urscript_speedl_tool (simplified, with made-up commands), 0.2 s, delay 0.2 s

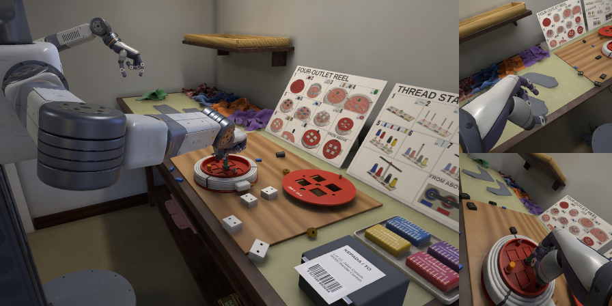R -10 354 794, 3 94 35, 31 -34 89, 0, tips 21 44 80, 17 50 125, 6 44 74, -10 41 67, -23 39 60. L -404 195 1304, 11 93 -36, -95 -2 -32, 27, tips 15 -14 124, 21 -77 125, 6 -34 76, -9 -32 67, -20 -34 61. Base. Camera 1225, 0 39 92, 100 0 0

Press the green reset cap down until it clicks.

right: speedl(in_tool([0.005, 0.017, -0.048, 0.00, 0.00, 0.00]), a=5)
right: rq_move(255)
right: set_thumb([0.000, 0.000, 0.000])
right: set_index([0.001, -0.010, -0.003])
right: set_middle([0.000, 0.000, 0.000])
right: set_ring([0.000, 0.000, 0.000])
right: set_little([0.000, 0.000, 0.000])
left: speedl(in_tool([0.000, 0.000, 0.000, 0.00, 0.00, 0.00]), a=5)
left: rq_move(184)
left: set_thumb([0.000, 0.000, 0.000])
left: set_index([0.000, 0.000, 0.000])
left: set_middle([0.000, 0.000, 0.000])
left: set_ring([0.000, 0.000, 0.000])
left: set_little([0.000, 0.000, 0.000])
set_base([0.000, 0.000, 0.00])
